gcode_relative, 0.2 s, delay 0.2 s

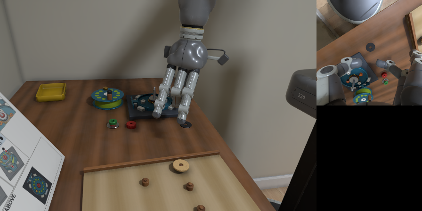R 385 -207 859, 9 9 -99, 63 77 12, 35, tips 0 -31 158, 30 113 166, 0 27 160, -30 116 164. Base. Camera 639 310 1143, -30 -84 -46, -95 32 5

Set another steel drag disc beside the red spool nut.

G91 G1 X13.4 Y-30.2 Z10.7 A-1.6 B0.9 C16.7 S35.1
M100 (thumb) 0.0 1.0 -0.2
M100 (index) 0.0 0.8 -0.9
M100 (ring) 0.0 1.2 -0.9
